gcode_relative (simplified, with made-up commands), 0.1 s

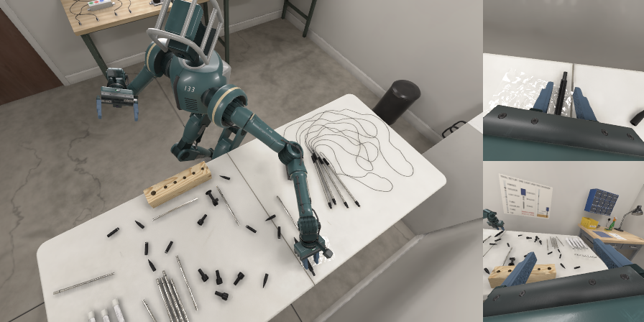R 400 -24 1081, 52 85 -7, 79 -45 41, 110. L 234 856 782, 22 52 -82, 92 -39 1, 39. Base. Camera 517 684 1770, -38 -31 -87, -68 73 4

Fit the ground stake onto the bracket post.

T2 G91 G1 X0.5 Y0.2 Z-8.9
